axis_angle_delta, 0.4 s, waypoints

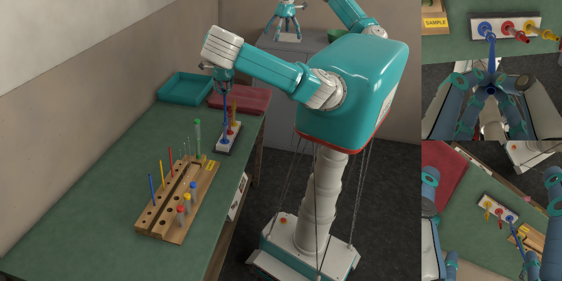R 359 -110 477, 0 0 -100, -19 98 0, 126, tips 0 -73 123, 72 0 123, 0 72 123, -72 0 123. L 422 212 316, 6 -19 -98, 90 -41 14, 4, tips 0 8 123, 9 0 123, 0 -10 123, -9 0 122. Base. Camera -255 1131 903, 51 -63 -59, -78 -63 -1

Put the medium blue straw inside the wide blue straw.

right position: 0.0 0.0 0.0
left position: 1.1 -2.4 -0.1; rotation: 0.93 0.36 0.00 9.2; gripper: 0.0; thumb: 0.0 -1.5 -1.0; index: -2.2 -0.2 -1.5; middle: 0.2 2.6 -1.9; ring: 2.2 -0.2 -1.5
base: 0.0 0.0 0.0
